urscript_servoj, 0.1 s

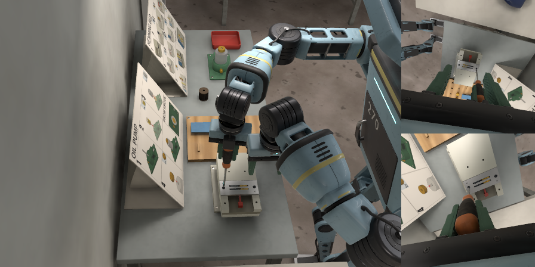R joints 107 2 -90 64 94 -92 -18, 526 23 229, 0 0 -100, -98 17 0, 29. L joints 116 38 -82 99 -74 100 154, 453 164 347, 0 -9 -100, 100 0 0, 60. Torso joints 496. Base. Camera 667 791 1193, -5 -66 -75, -100 5 3
servoj([1.8686, 0.0383, -1.5753, 1.1251, 1.6337, -1.5996, -0.3090]) # right
rq_move(188) # right
servoj([2.0263, 0.6676, -1.4227, 1.7289, -1.2939, 1.7416, 2.6899]) # left
rq_move(115) # left
set_torso([0.496])
set_base([0.000, 0.000, 0.0000])

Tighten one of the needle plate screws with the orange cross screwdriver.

servoj([1.8626, 0.0312, -1.5759, 1.1051, 1.6330, -1.5990, -0.8226]) # right
rq_move(255) # right
servoj([2.0219, 0.6673, -1.4250, 1.7279, -1.2952, 1.7392, 2.6883]) # left
set_torso([0.497])
set_base([0.000, 0.000, -0.0001])
